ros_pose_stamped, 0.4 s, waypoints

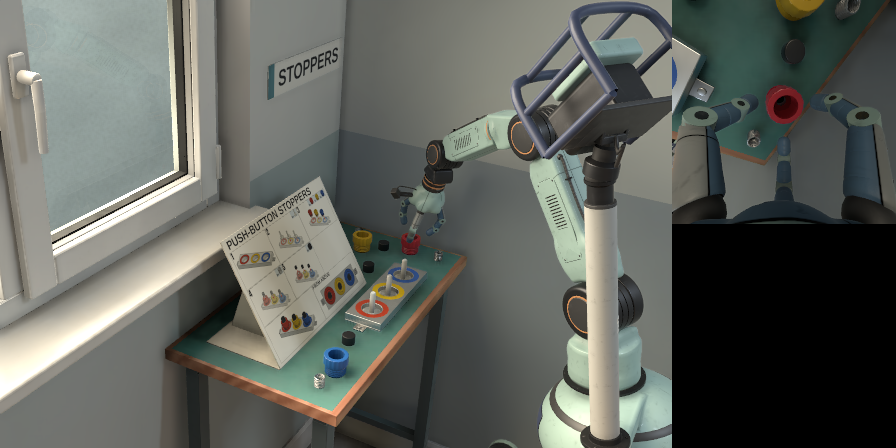R 505 -265 72, 27 -10 -96, 15 -98 15, 67, tips 0 -41 146, 36 21 147, -35 20 147. Base. Camera -207 1464 997, 43 -78 -44, -86 -50 5
pose: {position: {x: 0.5052, y: -0.2648, z: 0.0722}, orientation: {x: 0.985, y: 0.085, z: 0.133, w: 0.063}}
gripper: {position: 0.0665}
thumb: {thumb_x: 0.0000, thumb_y: -0.0412, thumb_z: 0.1465}
index: {index_x: 0.0361, index_y: 0.0208, index_z: 0.1470}
middle: {middle_x: -0.0354, middle_y: 0.0204, middle_z: 0.1466}
base: {forward: 0.0000, left: 0.0000, turn_left: 0.000}

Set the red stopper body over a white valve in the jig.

pose: {position: {x: 0.5151, y: -0.2685, z: 0.0413}, orientation: {x: 0.985, y: 0.086, z: 0.133, w: 0.064}}
gripper: {position: 0.0569}
thumb: {thumb_x: 0.0000, thumb_y: -0.0362, thumb_z: 0.1465}
index: {index_x: 0.0311, index_y: 0.0178, index_z: 0.1470}
middle: {middle_x: -0.0314, middle_y: 0.0174, middle_z: 0.1467}
base: {forward: 0.0000, left: 0.0002, turn_left: 0.000}
